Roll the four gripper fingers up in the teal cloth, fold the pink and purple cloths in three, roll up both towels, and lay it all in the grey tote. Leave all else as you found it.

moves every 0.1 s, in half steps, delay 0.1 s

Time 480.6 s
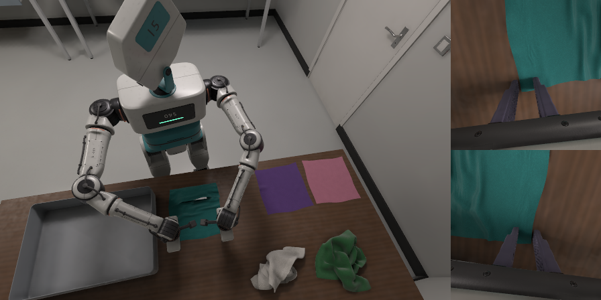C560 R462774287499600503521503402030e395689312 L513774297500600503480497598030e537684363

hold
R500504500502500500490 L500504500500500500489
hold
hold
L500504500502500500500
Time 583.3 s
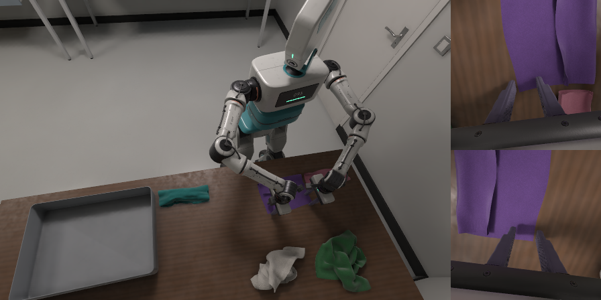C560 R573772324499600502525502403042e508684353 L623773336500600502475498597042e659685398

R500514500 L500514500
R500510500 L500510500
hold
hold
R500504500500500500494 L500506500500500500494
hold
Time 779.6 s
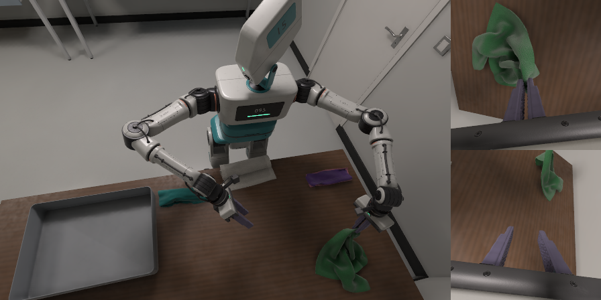C560 R536722298563574478518458411051e432668355 L653736294509597478463524590006e655665383

L470422497495502497500e492460506
L468422494495502497500e486458505
L464424495494502499500e488462507
L462426497494504499500
L461426500492504498500
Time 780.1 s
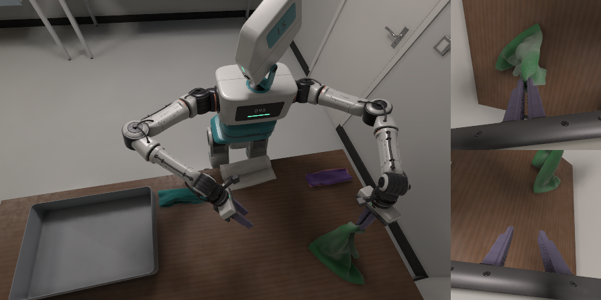C560 R536722298563574478518458411051e432668355 L644715293511596472465530589006e652655385

L459426500491504496500
L454426501491504496500
L450426502492504498500e482462508
L450428504490504498500
L449430506490504498500
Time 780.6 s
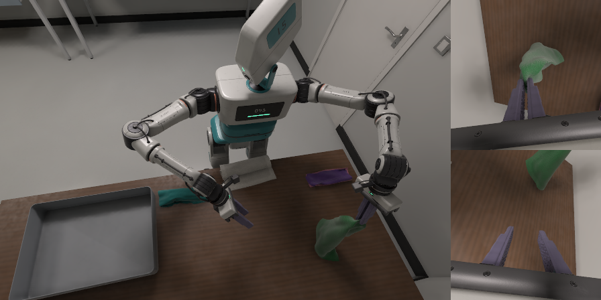C560 R536722298563574478518458411051e432668355 L631694293513592464470538587006e649645387

L449430508490504498500
L449430506490504498500
L449432506490504498500e474466506
L451434506492504498500e471464507
L453434507492504498500
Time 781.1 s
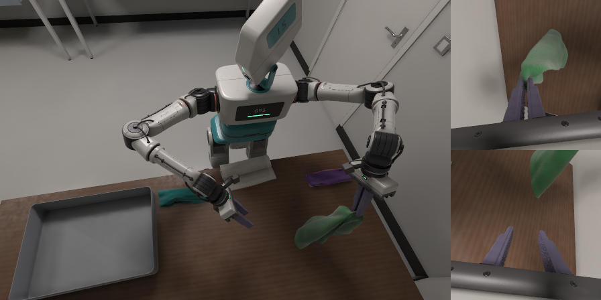C560 R536722298563574478518458411051e432668355 L617676295513589456474546585006e642636389

L452434509492504498500
L452436509492504498500
L451436508492506498500
L452438509492506498500
L452440511492504498500e463470507
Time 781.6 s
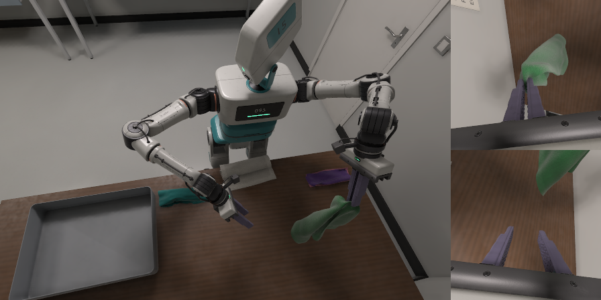C560 R536722298563574478518458411051e432668355 L604658298513585449479553582006e634629389

L452440511492504498500
L450440512492506498500
L451442513492506498500
L456448512492504498500
L472466505
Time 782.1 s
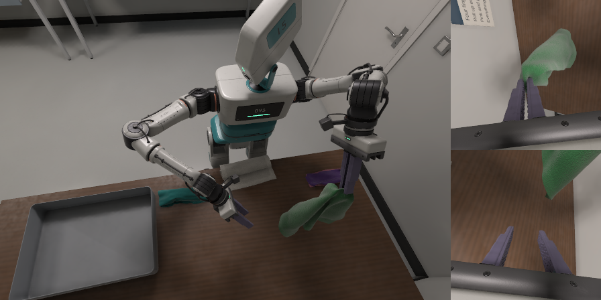C560 R536722298563574478518458411051e432668355 L591642301512581443483558579006e624623391

hold
hold
L502502500
hold
hold
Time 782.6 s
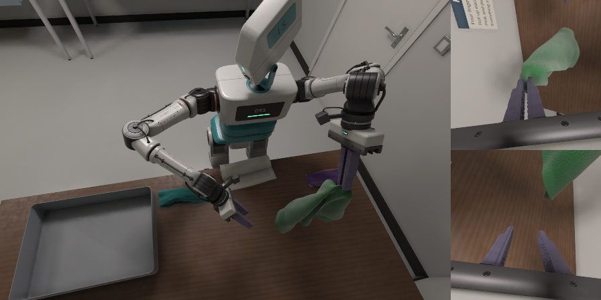C560 R536722298563574478518458411051e432668355 L589641301512581443483559579006e623622391

hold
hold
hold
hold
hold
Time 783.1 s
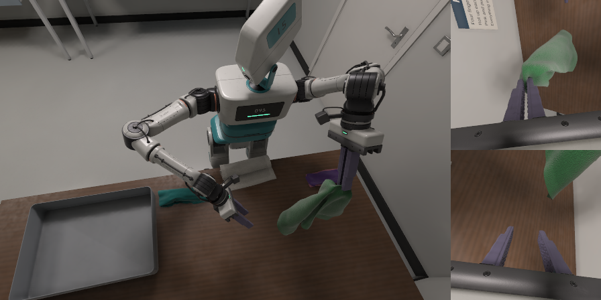C560 R536722298563574478518458411051e432668355 L589641301512581443483559579006e623622391

hold
hold
hold
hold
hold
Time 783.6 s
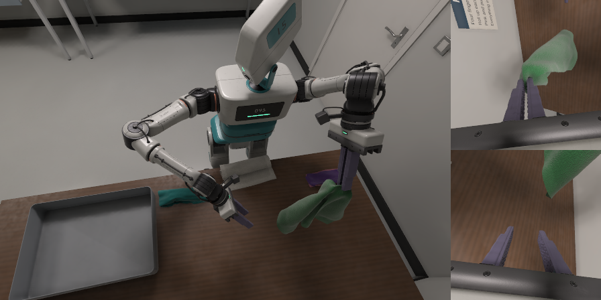C560 R536722298563574478518458411051e432668355 L589641301512581443483559579006e623622391

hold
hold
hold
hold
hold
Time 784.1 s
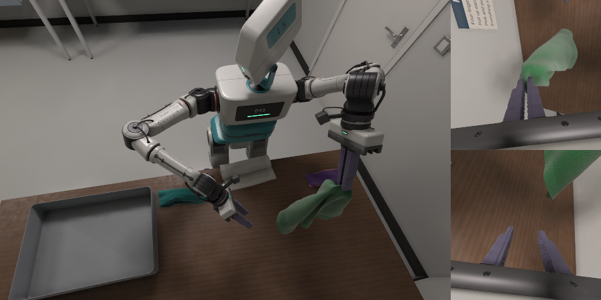C560 R536722298563574478518458411051e432668355 L589641301512581443483559579006e623622391

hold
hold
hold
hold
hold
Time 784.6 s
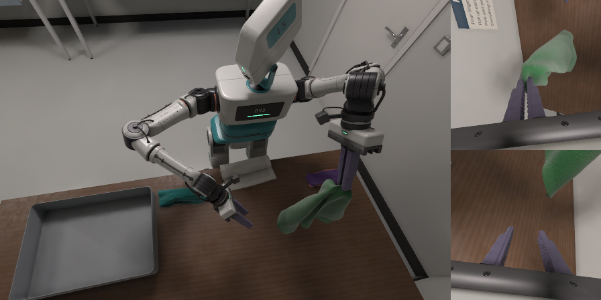C560 R536722298563574478518458411051e432668355 L589641301512581443483559579006e623622391

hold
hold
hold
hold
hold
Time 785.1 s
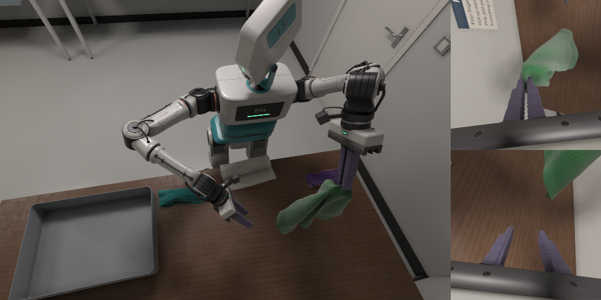C560 R536722298563574478518458411051e432668355 L589641301512581443483559579006e623622391

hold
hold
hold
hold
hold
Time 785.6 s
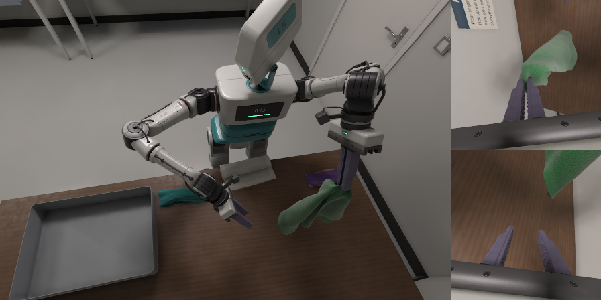C560 R536722298563574478518458411051e432668355 L589641301512581443483559579006e623622391

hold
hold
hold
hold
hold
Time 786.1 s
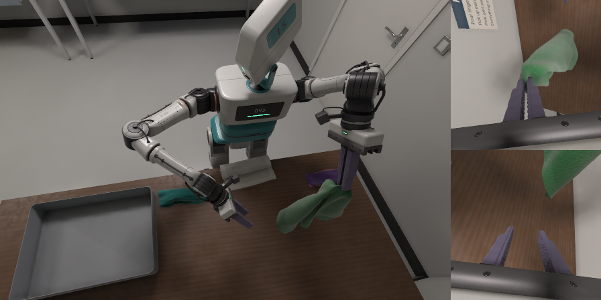C560 R536722298563574478518458411051e432668355 L589641301512581443483559579006e623622391

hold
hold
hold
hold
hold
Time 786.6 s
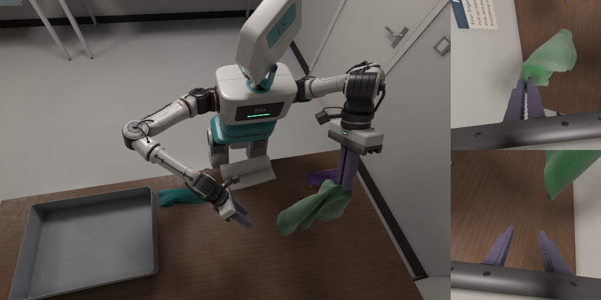C560 R536722298563574478518458411051e432668355 L589641301512581443483559579006e623622391

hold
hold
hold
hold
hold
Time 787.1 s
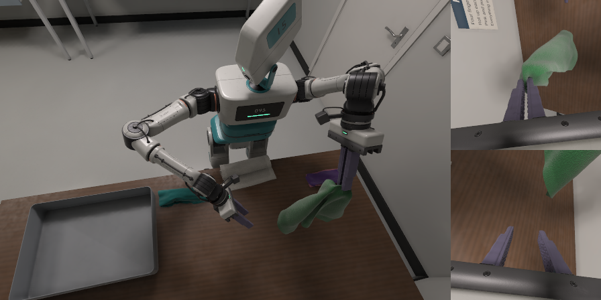C560 R536722298563574478518458411051e432668355 L589641301512581443483559579006e623622391

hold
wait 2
R505502503505502489500
R511504505512504478497
R511506505515506475500
R512504503513506474500
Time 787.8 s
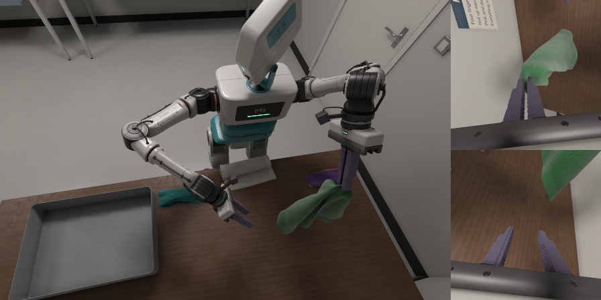C560 R538722298570568480512461409051e430672356 L589641301512581443483559579006e623622391

R513504505513506472500
R511502505515506473500
R511502505515506473500
R511502505513506472500
R512504503513506472500
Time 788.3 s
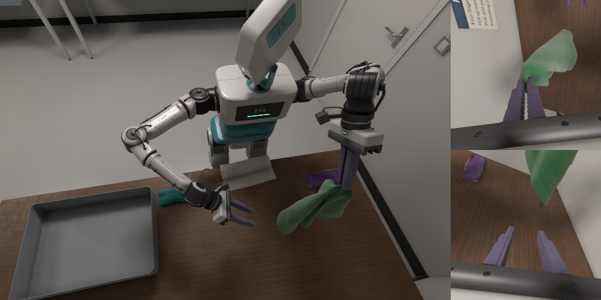C560 R541723300584551484498473404048e426682359 L589641301512581443483559579006e623622391

R512502503513506472500
R510502502513506474500
R509502504515506475500
R509502504515506473500e499554512
R510502502513504472497e500562515
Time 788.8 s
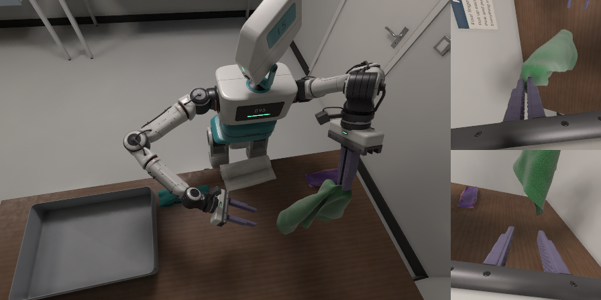C560 R544724300594531484487488402048e425694361 L589641301512581443483559579006e623622391

R510502502513504474497e504562516
R508502502512506476497e504556517
R505500503508504484500
R502500500
hold
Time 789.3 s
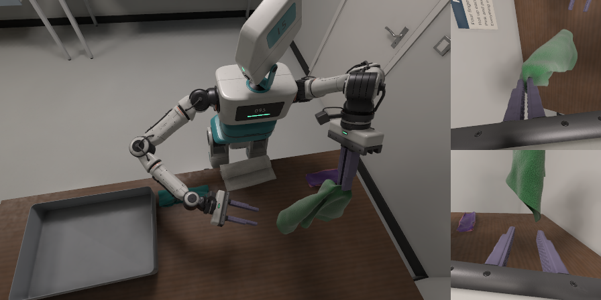C560 R546724301597514482482500402045e426705364 L589641301512581443483559579006e623622391

hold
hold
hold
R515504489499496489500
R528510478497492479500e546570489
R534514473498492475500e562586491
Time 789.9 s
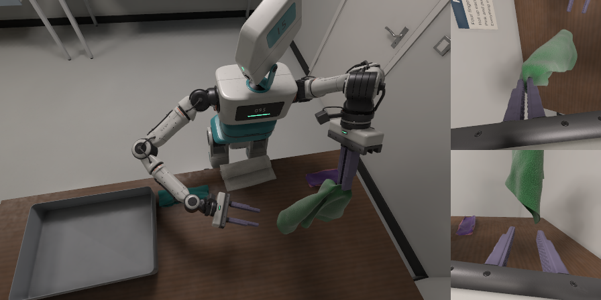C560 R549725299599506486486501401045e431713363 L589641301512581443483559579006e623622391

R532512473498492475497e570580491
R531510475496492474500e577570490
R531512475496492474500e583562490
R530512472498492475500e592552488
R530512472498492475500e599540484
